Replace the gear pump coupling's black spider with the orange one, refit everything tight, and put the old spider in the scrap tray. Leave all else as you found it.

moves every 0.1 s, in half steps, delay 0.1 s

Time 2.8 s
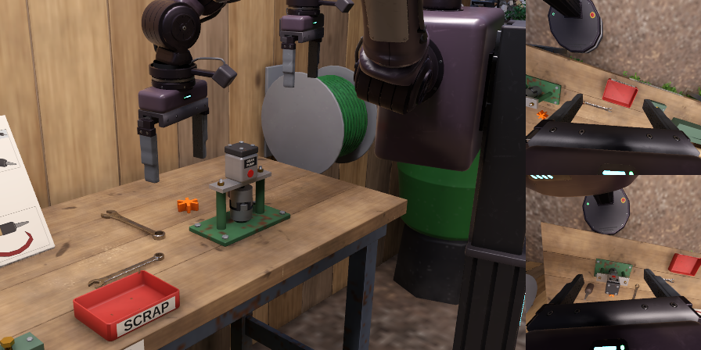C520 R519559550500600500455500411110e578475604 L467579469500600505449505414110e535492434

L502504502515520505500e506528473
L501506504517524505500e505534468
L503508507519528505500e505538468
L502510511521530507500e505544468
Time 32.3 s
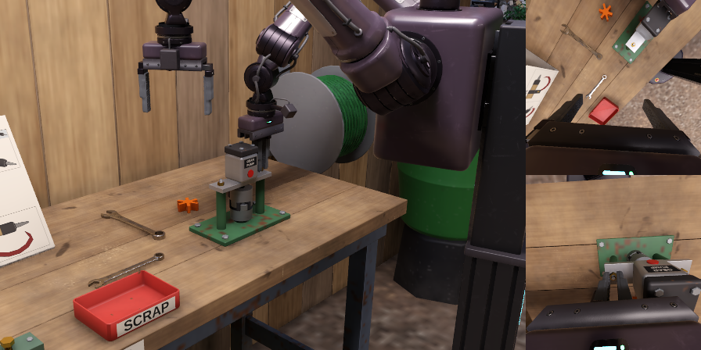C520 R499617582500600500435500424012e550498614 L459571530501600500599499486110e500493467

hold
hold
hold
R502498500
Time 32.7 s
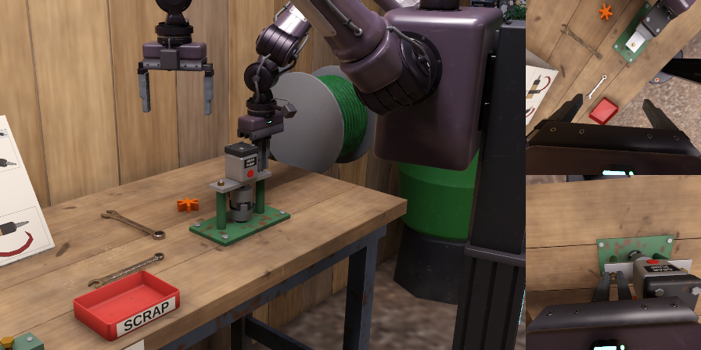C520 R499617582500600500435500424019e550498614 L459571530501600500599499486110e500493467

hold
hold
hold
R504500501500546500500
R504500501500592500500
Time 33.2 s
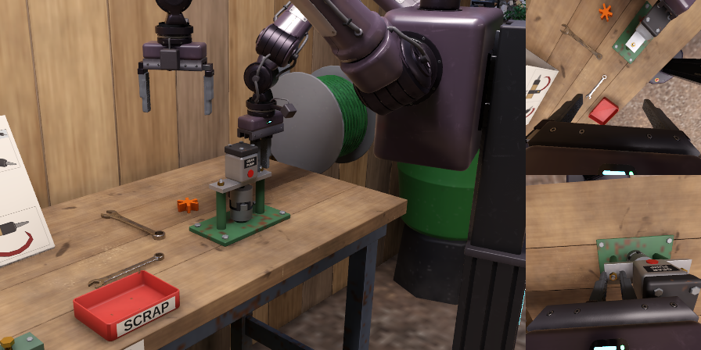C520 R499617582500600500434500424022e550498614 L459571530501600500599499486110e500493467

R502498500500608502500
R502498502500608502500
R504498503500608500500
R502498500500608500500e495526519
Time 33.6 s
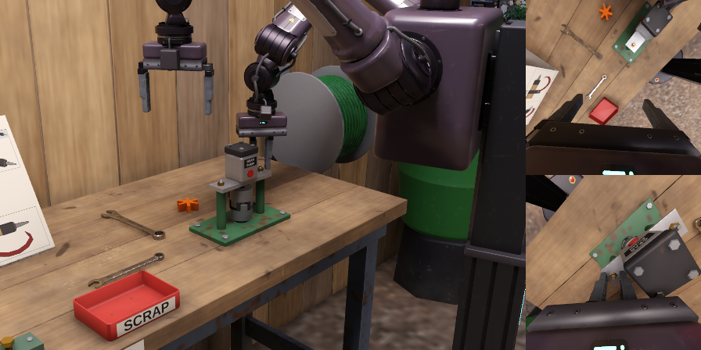C520 R499617582500600500400500491022e549504620 L459571530501600500599499486110e500493467

R502500498500608500500
R504500501500610500500
R504498501500608500500
R502498500500608500500e495526515
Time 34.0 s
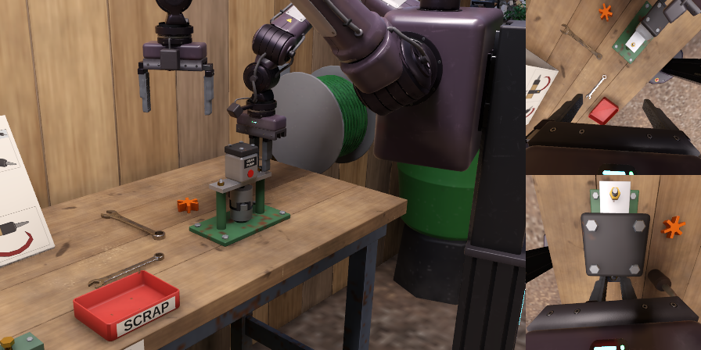C520 R499617582500600500427500568022e549510625 L459571530501600500599499486110e500493467

R502500500500608500500
R502500500500608500500
R502498500500610500500e496526513
R504498501500608500500
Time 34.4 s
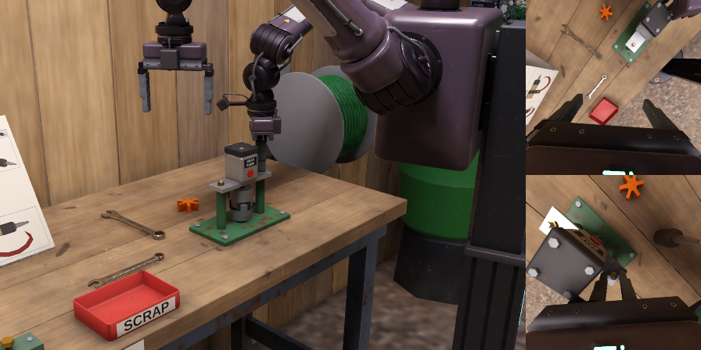C520 R499617582500600500501500600022e548516629 L459571530501600500599499486110e500493467

R504500503500608500500
R504500501500608500500e497524508
R502498500500608500500e498506500
R502498500500610500500e498502498
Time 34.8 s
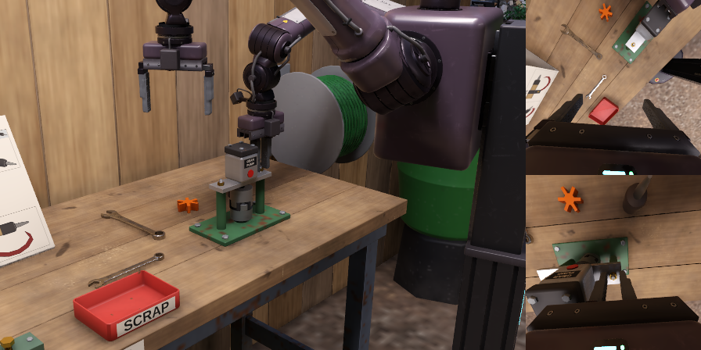C520 R499617582500600500575500566022e548522632 L459571530501600500599499486110e500493467

R502498498500610500500e496504497
R504500499500600500500e497498495
R502500500500562500500
hold
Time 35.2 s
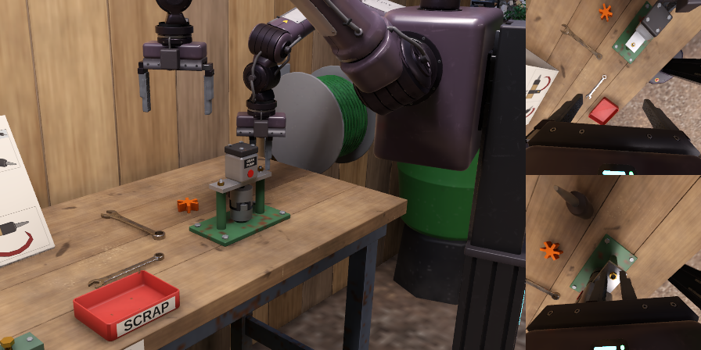C520 R499617582500600500600500490022e548521632 L459571530501600500599500486110e500493467

R504498501500504500500
R504498501500500500500
R502498500500498500478
hold
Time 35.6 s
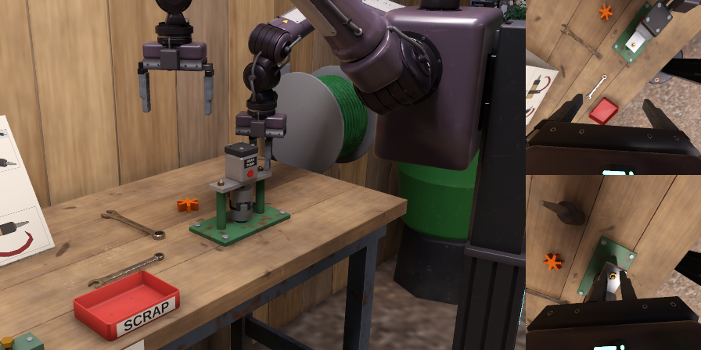C520 R499617582500600500598500481022e548521632 L459571530501600500599499486110e500493467

hold
hold
hold
hold
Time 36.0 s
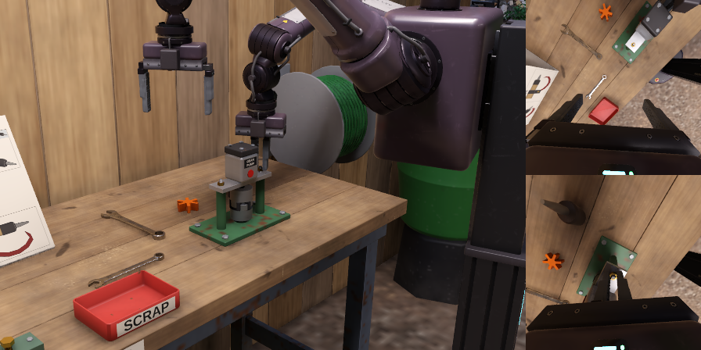C520 R499617582500600500598500482012e548521632 L459571530501600500599499486110e500493467

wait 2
R504500501500454500500
R504500501500408500500e502476490
R504498501500394502500
R504498501500394500500
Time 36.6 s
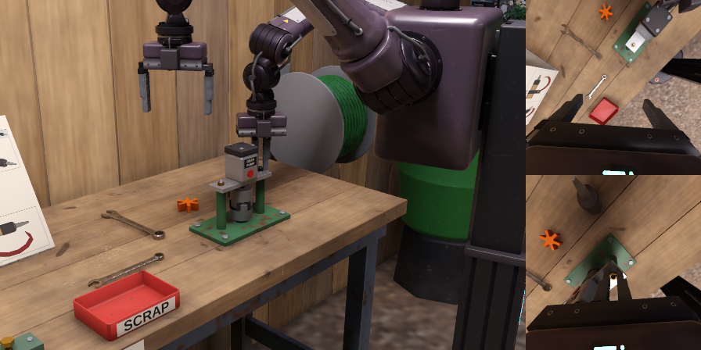C520 R499617582500600500597500526012e548519630 L459571530501600500599499486110e500493467

R502498500500394500500
R502498500500392502500e501474482
R502498500500392502500
R502498500500394500500
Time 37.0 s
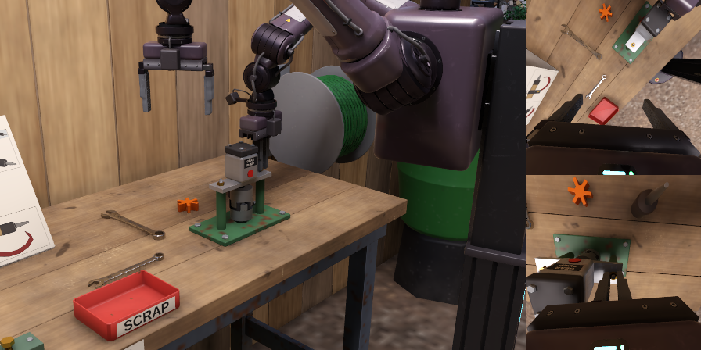C520 R499617582500600500546500589012e548513627 L459571530501600500599499486110e500493467

R502498500500392500500e502472478
R502498500500392502500
R502498500500394502500
R502498500500392500500
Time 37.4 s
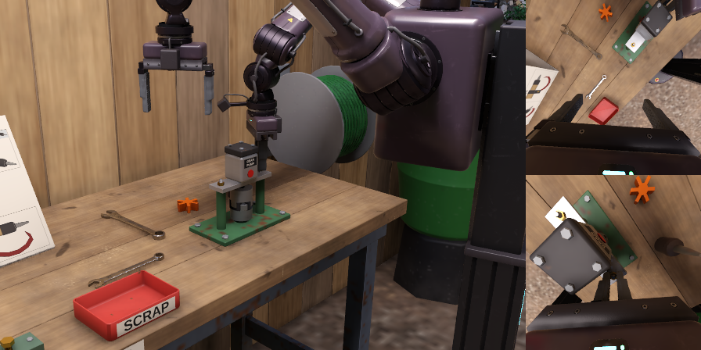C520 R499617582500600500466500594012e549507623 L459571530501600500599499486110e500493467

R502498498500392500500
R502498498500394502500e500488486
R502498498500394502500e498500498
R502498498500392500500e498500498
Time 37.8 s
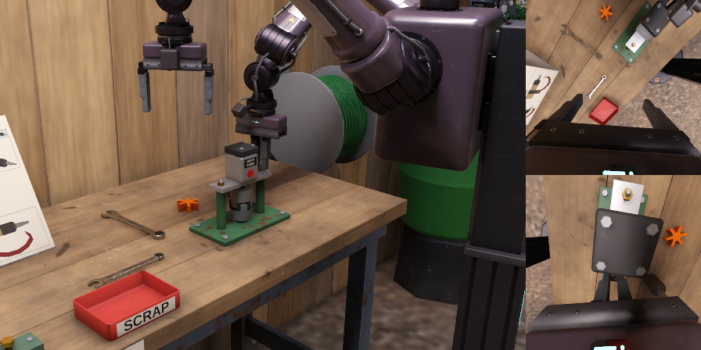C520 R499617582500600500408500539012e550503619 L459571530501600500599499486110e500493467

R502496498500392500500e499498496
R504494501500400500500e501496496
R504496501500438500500
R502498500500480500500
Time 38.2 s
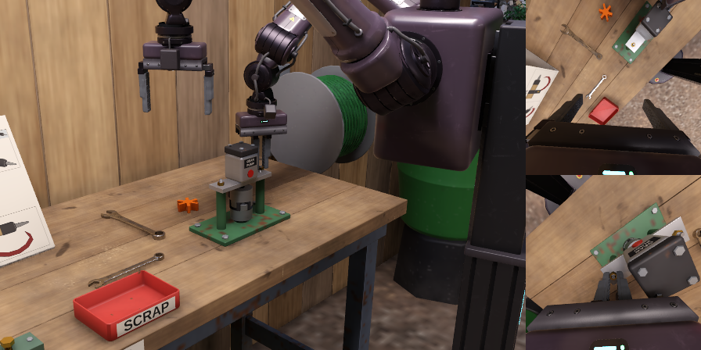C520 R499616582500600500406500465012e550502618 L459571530501600500599499486110e500493467

hold
hold
R504480501 L504498501500500502460
R508464499 L504498501500500502460
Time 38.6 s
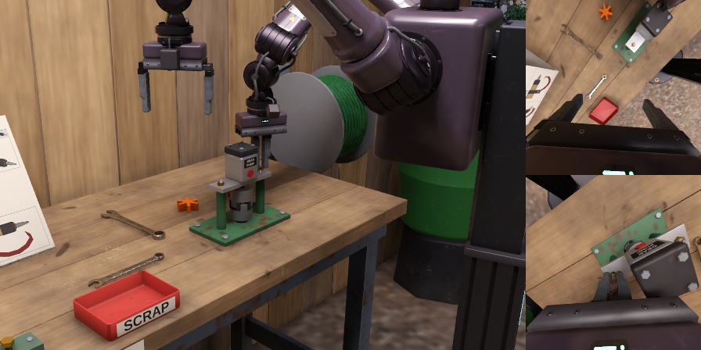C520 R499616582500600500408500461012e550501618 L459571530500600500599500486110e500493467

R525466498500502500500 L504498501500500500460
R545478499500506500500
R569490499500508500500
R588498496498510500500 L506500503
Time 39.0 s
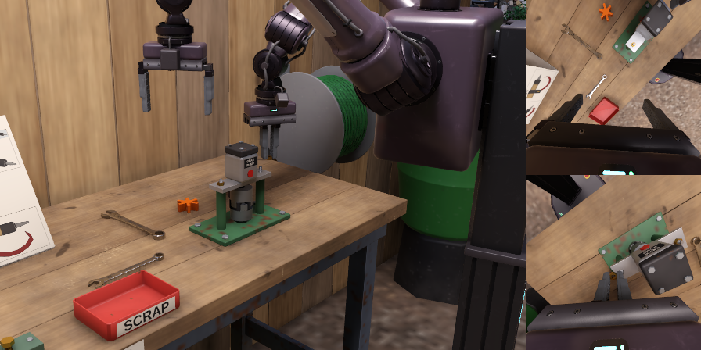C520 R506610581500600500407500464012e555497620 L459571530500600500599500486110e500493467

R598508496500512500500 L514502514
R600522496500514500500 L523508530500502502460
R584550497500516500500 L533518546500504502460
R563576498500516500500e468536509 L539528557500504500460
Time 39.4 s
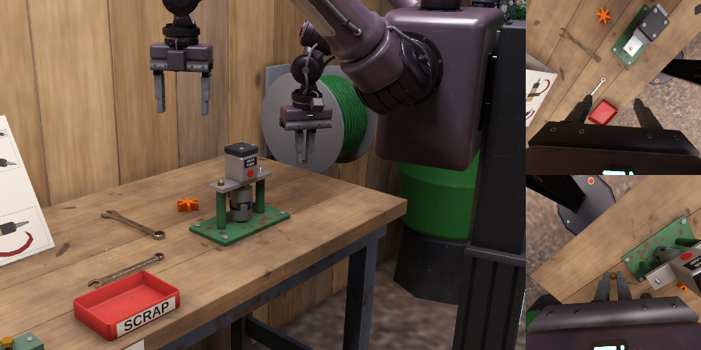C520 R527613580499600500404499474012e562496627 L462573534499600500599500485068e499493468

R535590498498516500500e448550498 L542542566500506500463
R514594500500514500500e442574507 L546552568500506500500
R504586501500510500500e454594521 L545554562502506500500
R504572501500508500500e471594528 L538552551502504500500
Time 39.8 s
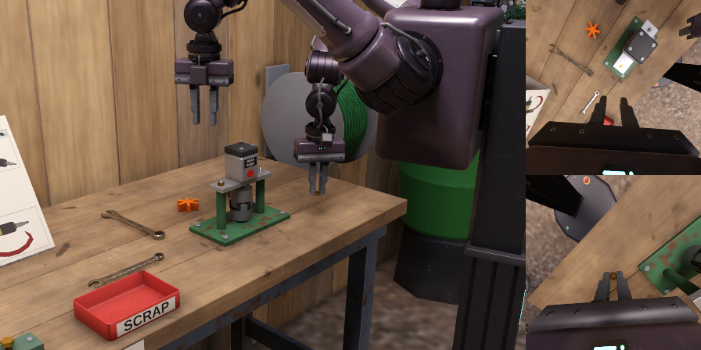C520 R533634580500600500401500484012e552508629 L471583549500600499598500481024e495495478

R504554499e484580526 L532548538500504500500
R502540498e493562521 L526540529
R500528498e497544516 L517528519502502500500
R500516498e500528510 L510520512
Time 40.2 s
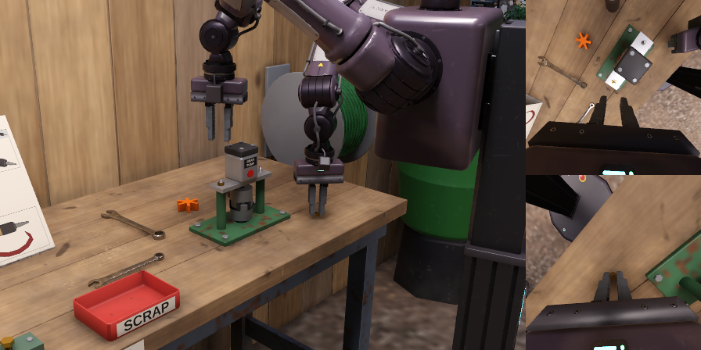C520 R533645580500600500401500487012e548526634 L478593557499600499598500479024e492499486

R500506498 L505510505
hold
hold
hold
hold
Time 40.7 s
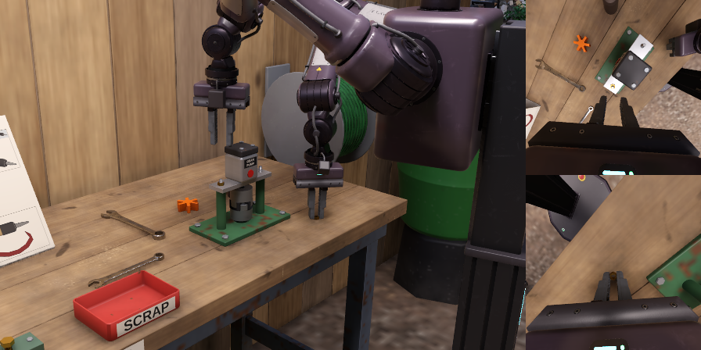C520 R533647580500600500401500487012e548530635 L478595559499600500598501478024e491500488

hold
hold
L498498498
hold
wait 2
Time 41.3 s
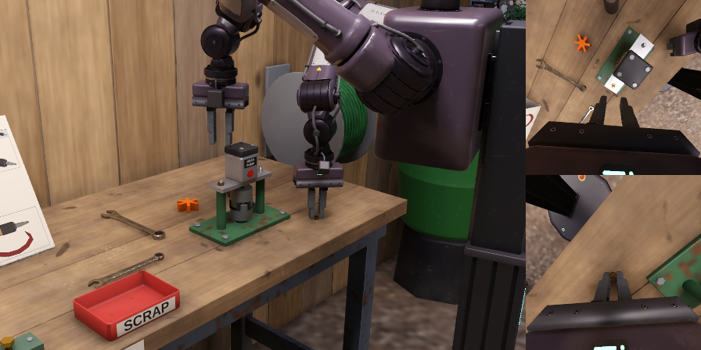C520 R533647580500600500401500487012e548530635 L478595558499600500598501478024e491500488

R502500500500500500516 L500518498
L499540496
L499560496
L498570498
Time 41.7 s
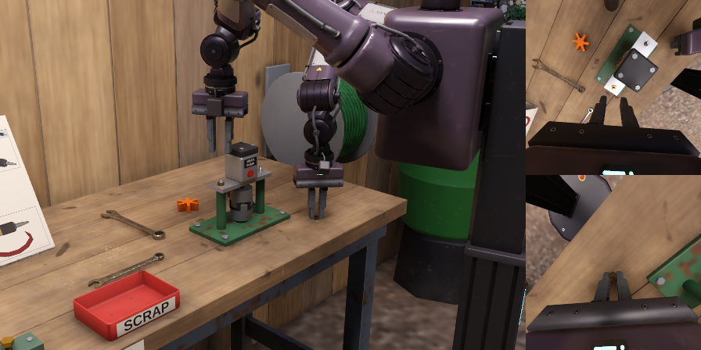C520 R533647580500600500401500487016e548530635 L477601558499600500598501478024e490502488

L500566500500502500500
L502556498e487526520
R504498499 L504542499500500500500e491518517
L504528499
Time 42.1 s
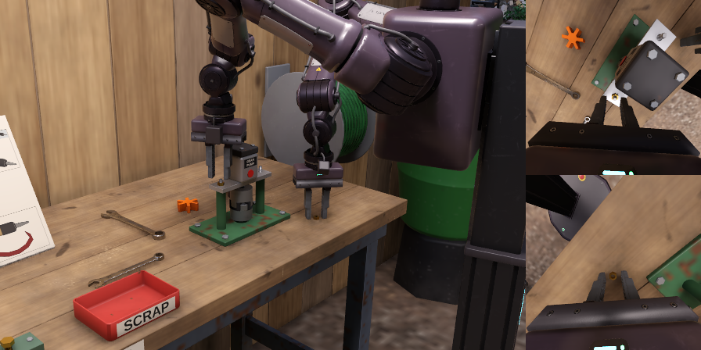C520 R533647580500600500401500487028e548530635 L477616558500600500597500478024e486509492

L502512498
L502502500
hold
hold
L502498498500500500476
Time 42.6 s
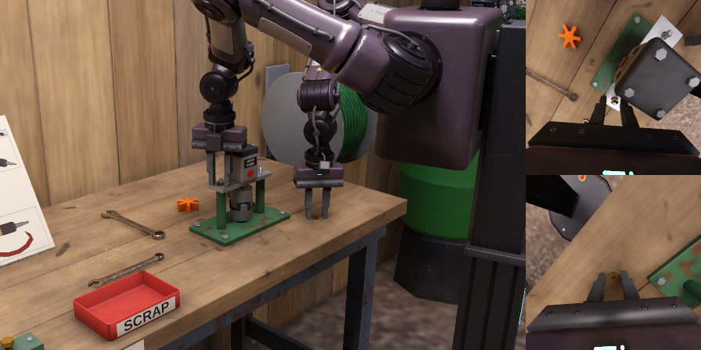C520 R533647580500600500401500487028e548530635 L477618558500600500598500478024e485511493

hold
hold
hold
hold
hold
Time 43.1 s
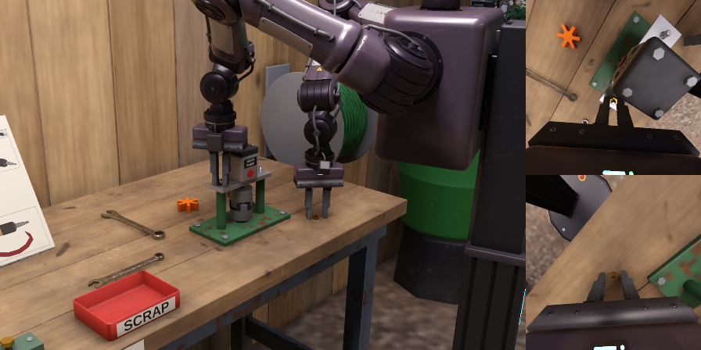C520 R534647580500600500401500487028e548530635 L477618558500600500597500478012e485511493

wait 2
R500482498 L498498500502452502500
R500464498 L498498500502406502500
R502448500 L498498502502390502500
R502438500 L498498502500388502500e489524494
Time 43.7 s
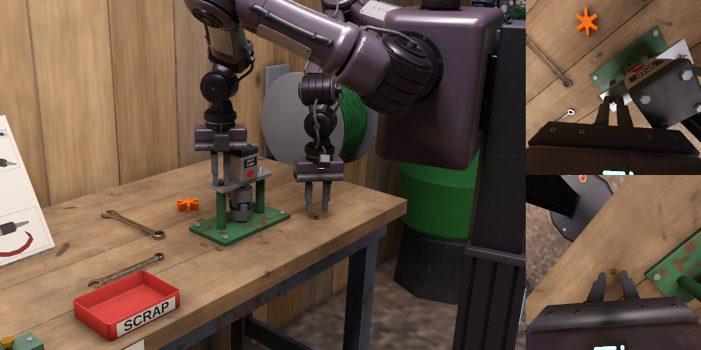C520 R533642580500600500401500487028e549527636 L478618558500600500597500523012e484514492

R502442500 L496498501500388502500
R500450498 L496498501500388502500
R500464498 L494498499500388502500e491522492
R500476500 L494498499500388502500
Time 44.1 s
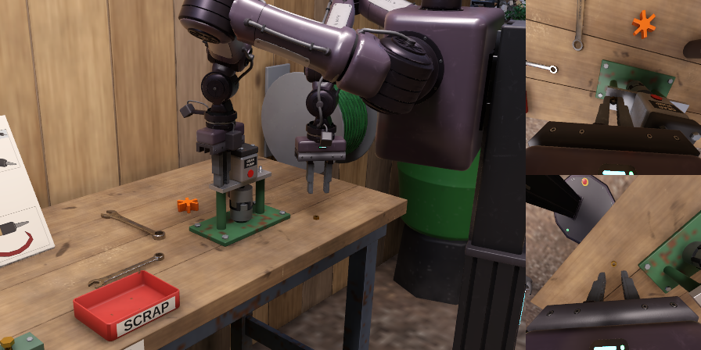C520 R533630580500600500401500487028e554519637 L478618558501600500547500588012e481520490

R502488500 L494498499500386502500
L494498499500386502500e496514499
L494498497500388502500e501498504
L494498497500388502500
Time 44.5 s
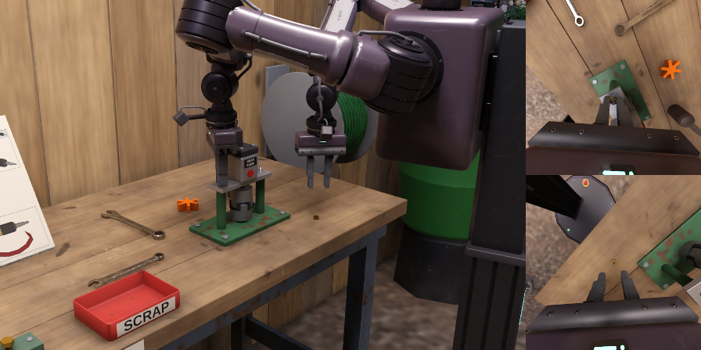C520 R534627580500600500401500487028e556517638 L478618558501600500465500594012e480524489

L495498495500388502500e501496504
L495498495500388502500
L495498495498388502500e501496506
L495498493498386502500e501496506
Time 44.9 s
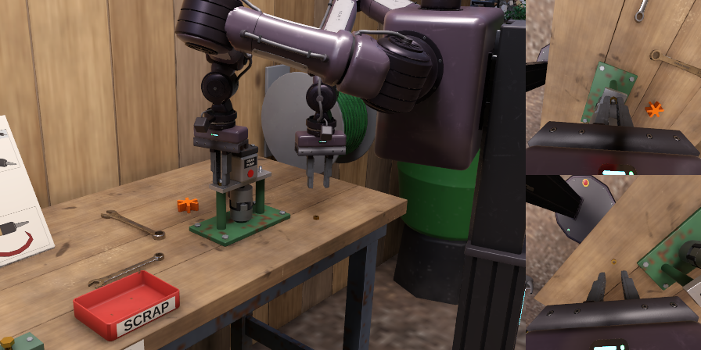C520 R534627581500600500401500487028e556517638 L478618559501600501407500536012e480524488

L497498493498386502500e499504504
L497498493498388500500e501498504
L497498493500388500500
L499498494500396502500e496514499
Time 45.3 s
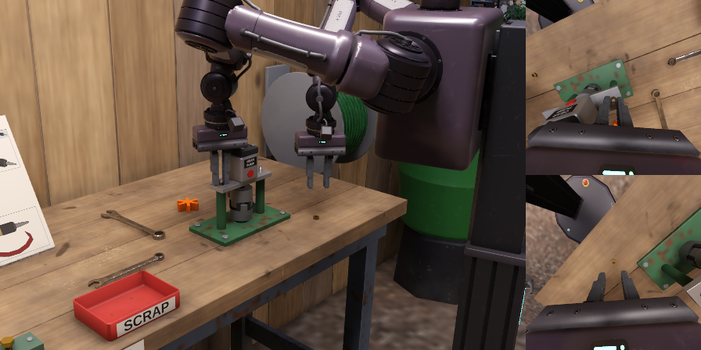C520 R534628580500600500401500487028e556517638 L477618559500600501412501453012e480523489

L499498494498434500500
hold
hold
hold
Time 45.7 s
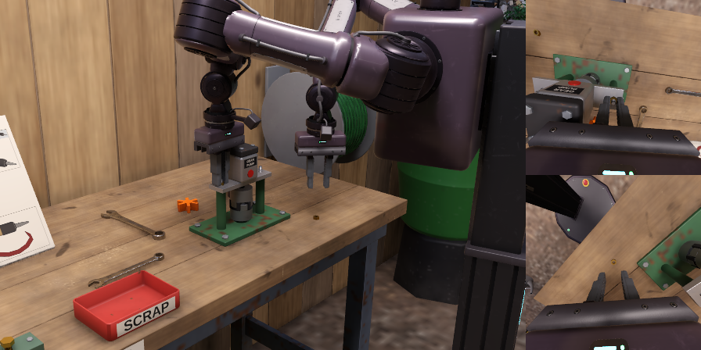C520 R534627580500600500401500487028e556517638 L477618559500600500436500423012e479525488

hold
hold
R499498496
R499498494
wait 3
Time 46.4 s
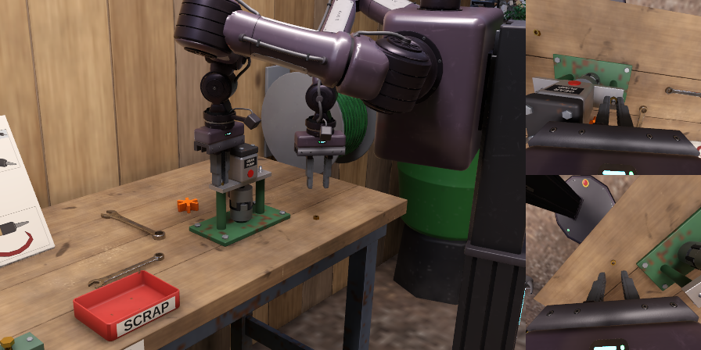C520 R533627580500600500401500487028e555517637 L477618559500600500436500423012e479525488

L502498498500500500500
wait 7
L502498498500500500510
L502498498500500500509
hold
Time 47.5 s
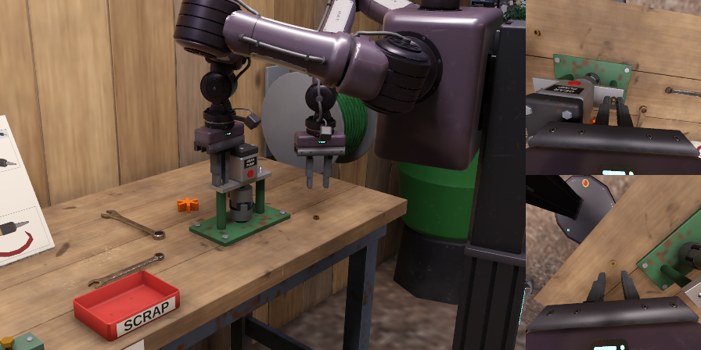C520 R533627580500600500401500487028e555517637 L477618559500600500436500423012e479525488

hold
hold
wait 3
L502498498500548502500
L501498496500596502500
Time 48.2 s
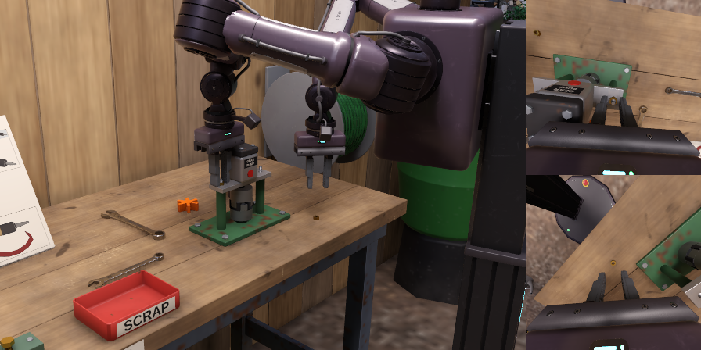C520 R533627580500600500401500487028e555517637 L477618558500600500436500423021e479525488

L501498496500610500500e507478507
L502500498500612500500
L502498500500614500500e510476516
L502498498498614500500
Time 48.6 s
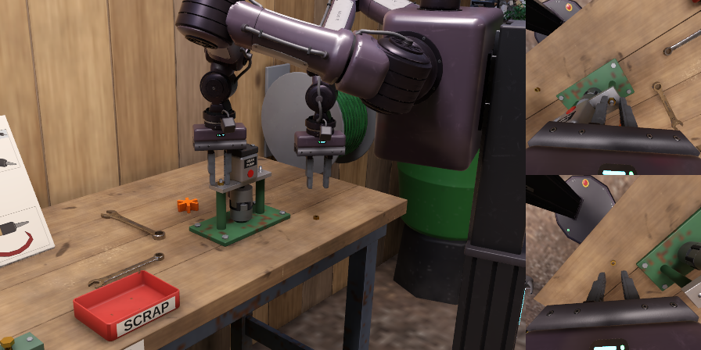C520 R533627580500600500401500487028e555517637 L477618558500600500400500491021e480521489

L502498498500612500500
L504498501500612500500e510476512
L502498498500612500500
L502498498500614500500e512474512
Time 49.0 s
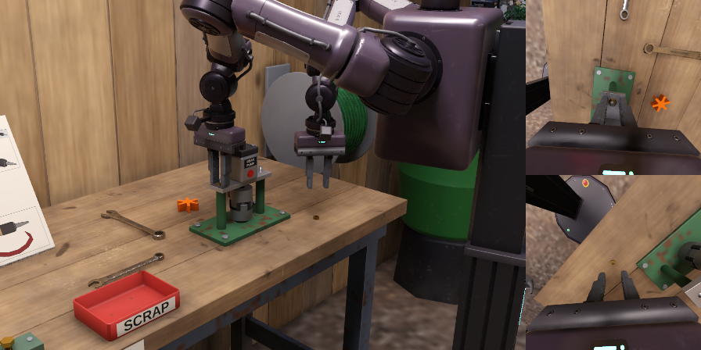C520 R533627580500600500401500487028e555517637 L477618558500600500429500571021e483515491

L502500498500614500500e507486509
L502498500500612500500
L502500500500612500500e499502504
L502498498500612500500
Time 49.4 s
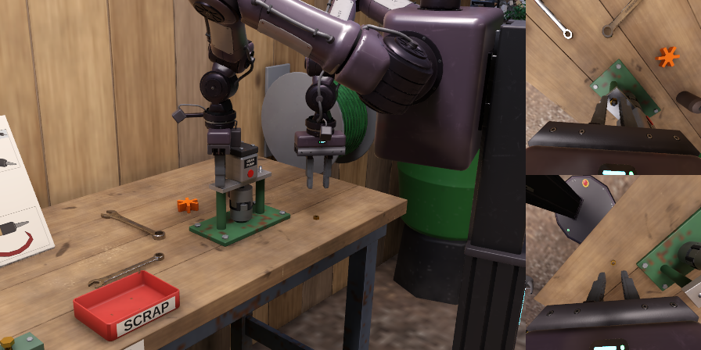C520 R533627580500600500401500487028e555517637 L477618558500600500509500600021e485511493

L502498498500612500500e498504500
L502498498502614500500e498506502
L502500498500614500500e496506497
L502498498500614500500
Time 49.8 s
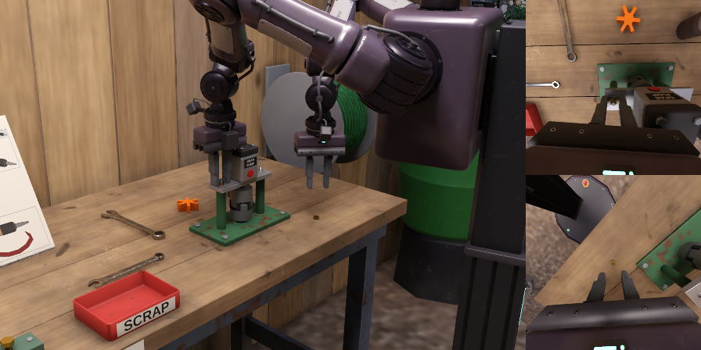C520 R533627580500600500401500487028e555517637 L477618558500600500582500557021e485511493

L502498500500612500500e501500504
L502498500500612500500e498506502
L502500498500612500500e497504504
L502498498500614500500e499502504
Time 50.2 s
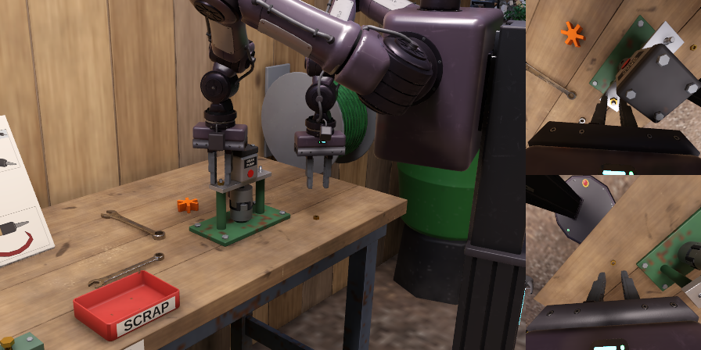C520 R533627580500600500401500487028e555517637 L477618558500600500597500474021e485512493

L502500498500614500500
L502498498500606500500
L502498500500566500500
hold
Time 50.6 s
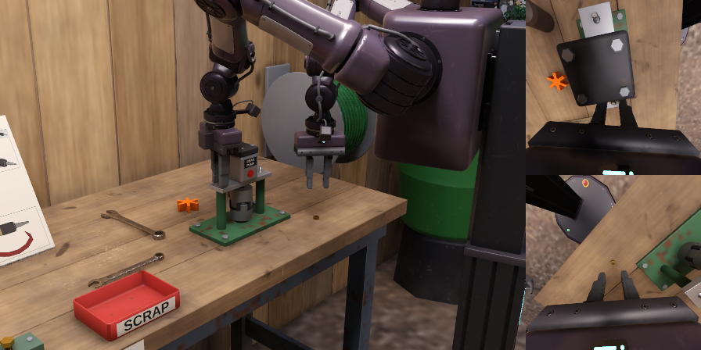C520 R533627580500600500401500487028e555517637 L477618558500600500544500410021e486509494

L502498498500502500500
L502498498
L502498498500500500479
hold
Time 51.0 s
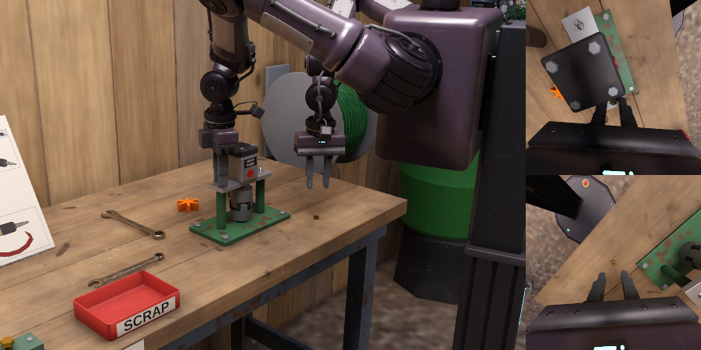C520 R533627580500600500401500487028e555517637 L477618558500600500536500407021e486509494

hold
hold
hold
hold
hold
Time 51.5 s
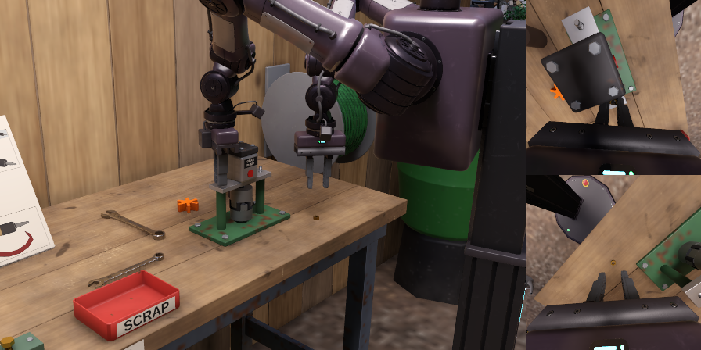C520 R533627580500600500401500487028e555517637 L477618558500600500535500406012e486509494

hold
L502500498500450500500
L502498498500400500500
L502498498500386500500
L502498498500386500500
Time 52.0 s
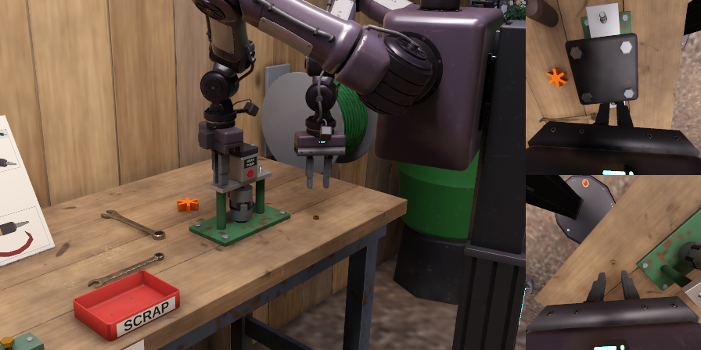C520 R533627580500600500401500487028e555517637 L478618558500600500568500426012e485512493

L502498500500384500500
L502498500500384500500
L502498500500384500500
L502498500500384500500
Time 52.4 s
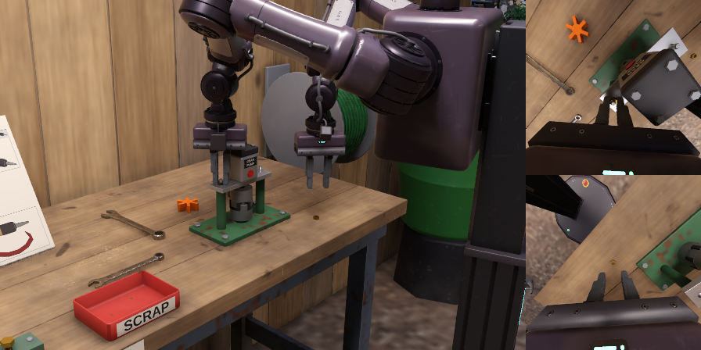C520 R533627580500600500401500487028e555517637 L478618558500600500600500506012e482518490

R502500500 L502498500500384500500e492520497
L500498500500386500500
L500498500500384500500e499504504
L500498500500384502500
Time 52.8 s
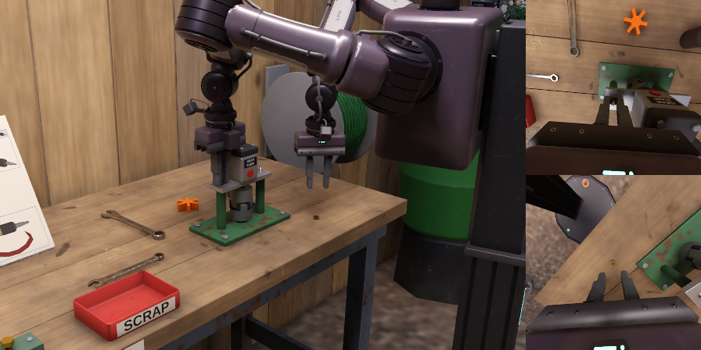C520 R533627580500600500401500487028e555517637 L478618558500600500558500581012e480524489

L500498498500384502500e501498504
L500498498500384500500e501496504
L500498498500384500500e500500502
L500498498500384502500e501498506
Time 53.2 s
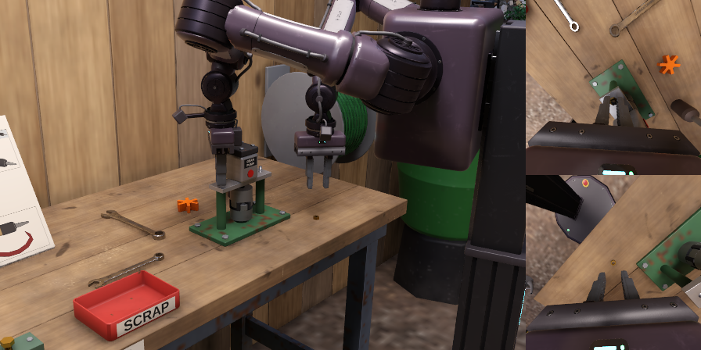C520 R533627580500600500401500487028e555517637 L478618558500600500473500596012e480523489

L500498498500384502500e501496506
L500498498500384500500e501498506
L500498498500384500500e499504504
L500498498500384500500e501500506
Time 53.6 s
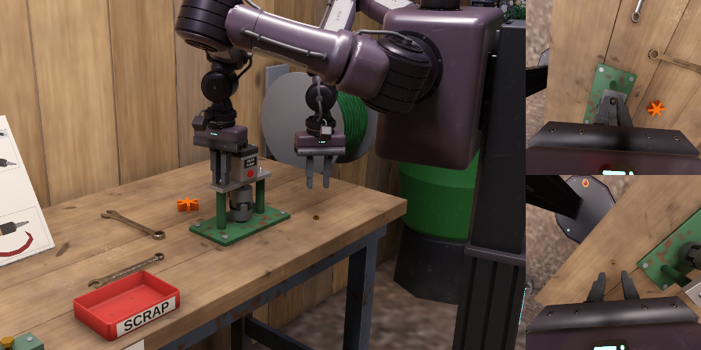C520 R533627580500600500401500487028e555517637 L478618558500600500408500539012e480523489

L502498498500384500500
L502498498500384500500e501498504
L502498498500384500500e501496504
L502498498500394500500
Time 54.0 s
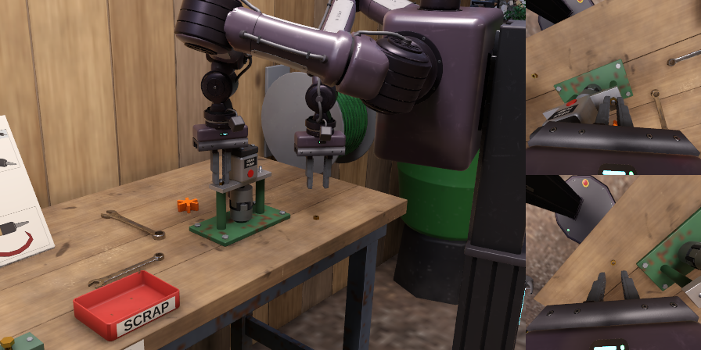C520 R533628580500600500401500487028e555517637 L477618558500600500412500453012e480523489

L502498498500434500500
hold
L502498498500496500500
hold
